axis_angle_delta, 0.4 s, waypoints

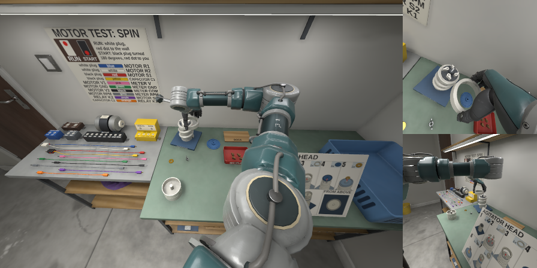R 455 -477 243, 0 -1 -100, 31 -95 1, 86, tips 15 -1 125, 21 99 125, 4 99 125, -13 95 122, -28 95 107. Base. Head -55 45. Camera 99 -72 693, 40 -58 -71, -82 -57 0

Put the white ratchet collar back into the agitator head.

position: 7.8 -5.0 -0.2; rotation: 0.01 0.00 1.00 13.4; gripper: 7.1; thumb: 0.1 2.2 0.1; index: -0.1 -1.5 0.2; middle: 0.0 -0.6 0.0; ring: 0.0 0.0 0.0; little: 0.0 0.0 0.0
base: 0.0 0.0 0.0
